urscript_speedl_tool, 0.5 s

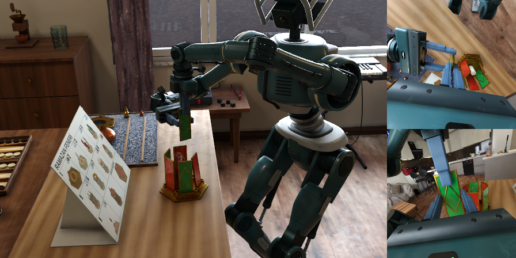R -55 697 1562, 49 0 -87, -87 0 -49, 45. L -51 654 1557, 0 100 1, 49 1 -87, 4. Base. Camera 880, -1 42 91, 100 3 0

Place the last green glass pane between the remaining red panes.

speedl(in_tool([0.000, 0.000, -0.005, 0.00, 0.00, 0.00]), a=5) # right
rq_move(126) # right
speedl(in_tool([0.000, 0.005, 0.000, 0.00, 0.00, 0.01]), a=5) # left
rq_move(255) # left
set_base([0.000, 0.000, 0.000])
